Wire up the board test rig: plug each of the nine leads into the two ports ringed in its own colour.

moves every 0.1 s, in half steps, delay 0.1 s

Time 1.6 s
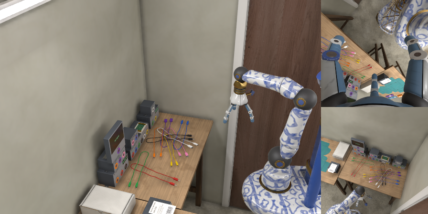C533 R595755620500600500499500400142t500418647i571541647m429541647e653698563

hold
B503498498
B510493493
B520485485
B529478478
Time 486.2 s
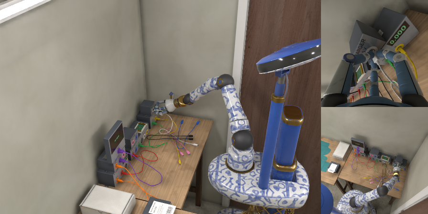C533 R483808724414544525542590486009t500491643i512506645m487507645e584729666

Rt500506497
hold
Rt500508495i469489477m531489477
R490498503t500510494i467488475m533487475
R491498505i467488474
R489498504i467489476m532488477
R488498502t500509495i468489476
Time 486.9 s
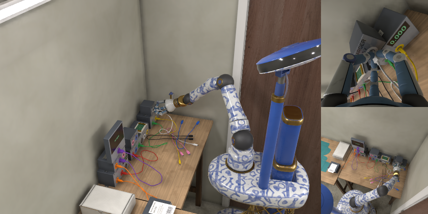C533 R483808724414544525542590486008t500492642i512506645m487506644e584729666

R486498502
R487498504t500508496
R487498504m533489476
R487498504t500507497
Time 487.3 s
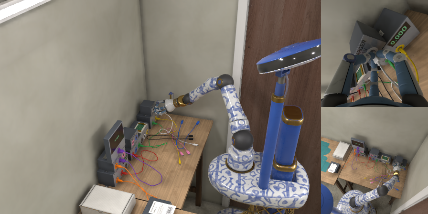C533 R482807724414544525542590486007t500493642i512507644m487506645e583729666

Rt500506497
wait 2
Rt500508496i464486470m535487472
R487500504i463486469m536487471
R484500503i464487470m536488472
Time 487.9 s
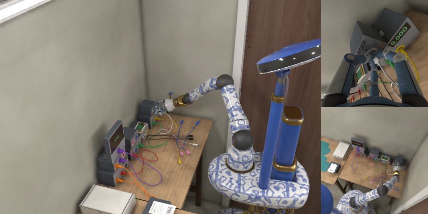C533 R482807724414544525542590486007t500494642i512507644m487506644e583729666

Ri465487472
R484498503t500507496
hold
R484500503t500506497
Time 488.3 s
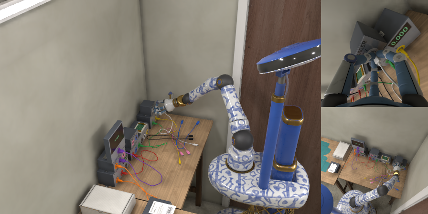C533 R482807724414544525542590486006t500495641i512506644m487507644e583730666

R484500503t500505498
Rt500504498i464488471
hold
Rm536488471
Rt500503499
Ri463487470m537488470
Rt500504499i463487469m538487469
R485500505t500504498i462487468
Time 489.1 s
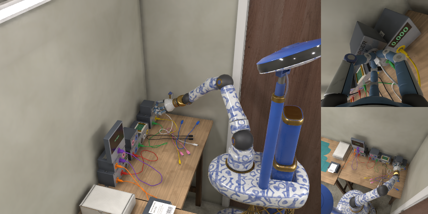C533 R482807724414544525542590486006t500495641i512506644m487506644e583730666

R484498503m538487468
R484498501t500515488i468482473m533482473
R482498502
Rt500514490
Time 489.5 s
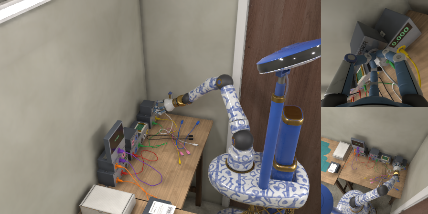C533 R481807724414544525542590486003t500498639i512504644m487504644e583730666

Rt500510494i466488474m534487474
Ri466488473
Rm534488473
Rt500509494i466488473
hold
Rt500508495i465489473m535489473
R498502501500500500500
hold
Ri464489472m535489472
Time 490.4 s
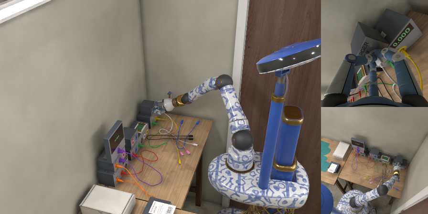C533 R481807724414544525542590486002t500499638i512502644m487502644e582730666

hold
R500500500
Rt500507496i464489471m536489471
hold
R498500501i463489470
Rt500506496i464488470m535488471
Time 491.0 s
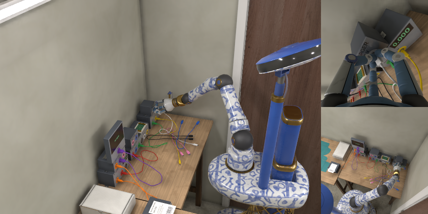C533 R481807724414544525542590486002t500499638i512502644m487502644e583729666

R496500501t500503498i482493489m518493489
R492500501t500499500i500500501m501500500
R490500501i501501500m499501500
Rt500498500i501501500m499501500
Rt500497501i502501500m499501500
Rt500496501i503501501m499501500
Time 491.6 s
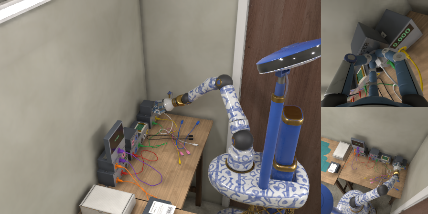C533 R480807724414544526542590486005t500498638i513503644m484503645e582730666

Rt500487505i506505502m496505501
Rt500486506i508508503m495508502
Rt500487506i509510504m494509502
Rt500485507i508509503m498505501
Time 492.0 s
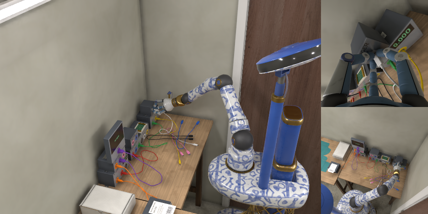C533 R480807725414544526542590486012t500492640i515505643m482506645e582730666

Rt500482508i502503501m500501500
R494498500t500479508i499499500m501499500
R496498499t500476509
Rt500474510i498498500
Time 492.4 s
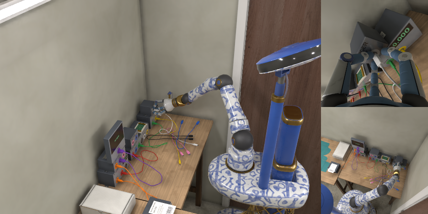C533 R481807724414544526542590486024t500489641i522513647m479512646e582730666

R494496500t500474509
R494496500t500473508
R494496500t500472508
R495496497t500471508
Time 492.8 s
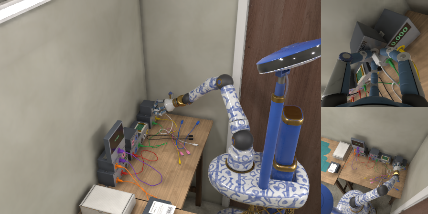C533 R482807724414545526542590485026t500484644i520512647m480511646e583729666

R499496496501500502500t500472507
R505496494501500504500t500472506
R508496493502498506500
R510498493502498506500t500481503
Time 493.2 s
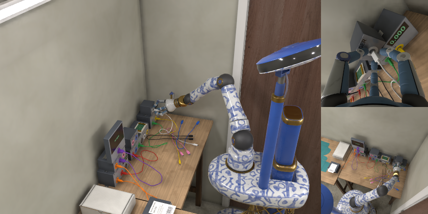C533 R484807723414543526541590486033t500473648i520512647m480511646e584728665

R513498494501500504500t500488502
R517500493501500504500t500496500
R517504495502500506500t500507499
R512508498503500510500t500517497
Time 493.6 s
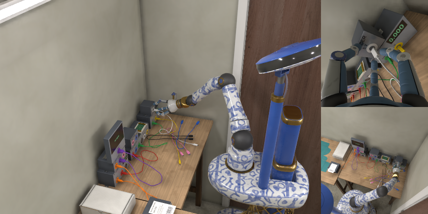C533 R487807722412540526538592487044t500456651i520512647m480511646e586727665

R506510500504502511500t500518497
R506512500504502511500t500513497
R506510500503502510500
hold
